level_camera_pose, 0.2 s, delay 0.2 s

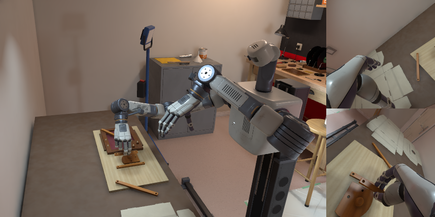R -146 723 1191, 0 100 -1, 26 -1 -97, 11, tips 15 32 125, 24 58 126, 7 58 126, -10 40 63, -22 39 57. L 69 457 915, 0 100 0, 94 0 34, 96, tips 15 12 123, 21 -106 124, 4 -106 125, -13 -107 122, -28 -104 102. Base. Camera 1651, 2 38 92, 100 -4 0
R463681548500600499526499403011t500500500i500500500m500500500r500500500l500500500 L517614479500600500594500534096t500500500i500500500m500500500r500500500l500500500 B500500500

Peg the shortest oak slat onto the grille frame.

R452681572500600500518500402000t500505499i499497499m500498499r500501499l501500500
